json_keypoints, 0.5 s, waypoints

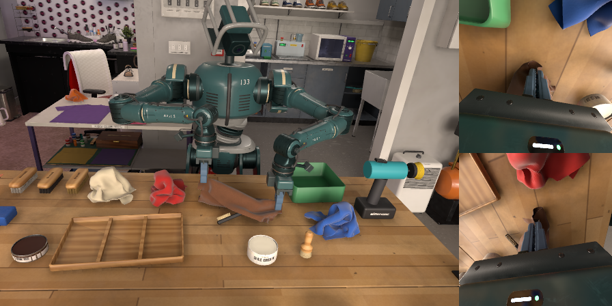R 465 -80 94, 6 -1 -100, -100 1 -6, 2. L 517 160 33, -1 0 -100, 100 0 -1, 3. Base. Camera 1350 -55 604, -90 5 -43, 3 100 6
{"right": {"points": [457.8, -79.3, 213.3, 476.4, -80.5, 94.2, 454.4, -80.3, 92.8]}, "left": {"points": [518.0, 159.9, 153.1, 528.4, 159.9, 33.0, 505.4, 159.9, 33.2]}, "base": [0.0, 0.0, 0.000]}

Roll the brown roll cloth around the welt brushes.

{"right": {"points": [468.8, -85.0, 201.2, 482.6, -86.0, 81.6, 462.6, -85.8, 81.0]}, "left": {"points": [517.4, 159.9, 153.1, 526.9, 160.0, 33.1, 506.9, 160.1, 33.2]}, "base": [0.0, 0.4, 0.000]}
